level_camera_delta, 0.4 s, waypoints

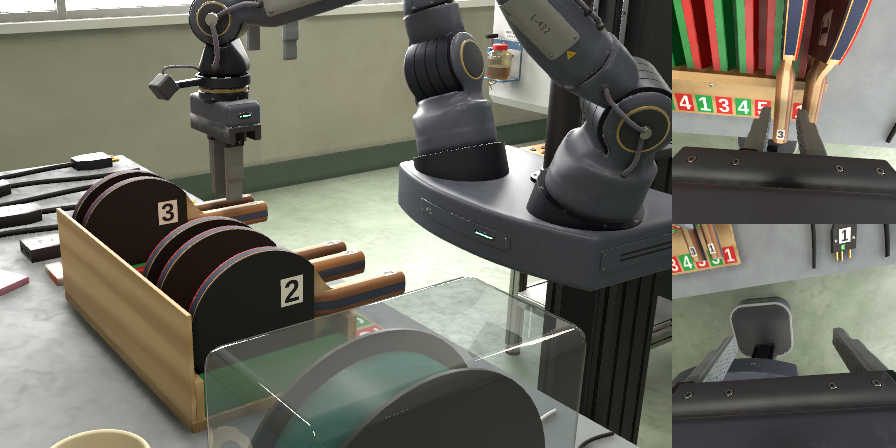R -98 171 1317, 0 100 0, -52 0 86, 110. L -143 328 1095, 0 100 0, -57 0 82, 28. Camera 460, 0 33 95, 100 -1 0

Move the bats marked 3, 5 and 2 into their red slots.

R500500500 L500508500500500501500
